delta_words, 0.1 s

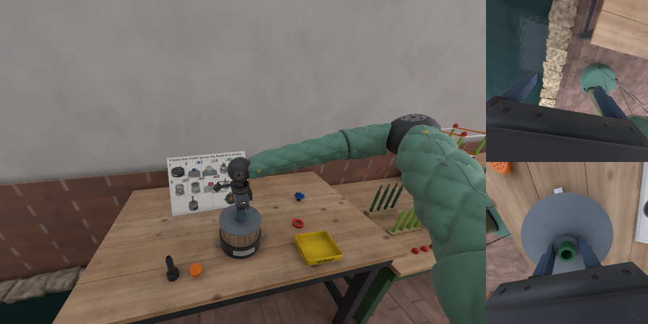R -10 495 525, 0 100 0, -20 0 98, 45. L -631 300 105, 0 100 0, 98 0 21, 110. Base. Camera 642, 0 44 90, 100 0 0

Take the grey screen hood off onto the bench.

R right 1 up 24 tipaway 0 close 10 L right 0 tipaway 0 B500500500
